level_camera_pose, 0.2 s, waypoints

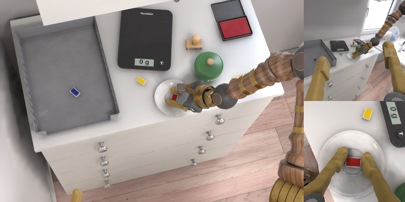R 150 1453 544, -61 75 26, 40 0 92, 27. L -57 1158 175, 40 7 91, 85 -42 -34, 100. Camera 1479, 5 94 34, 100 -6 0
R538863386439575526540500592027 L486789294540507591585458466100

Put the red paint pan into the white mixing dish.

R537863386439575526540500592037 L486789294540507591585459466100
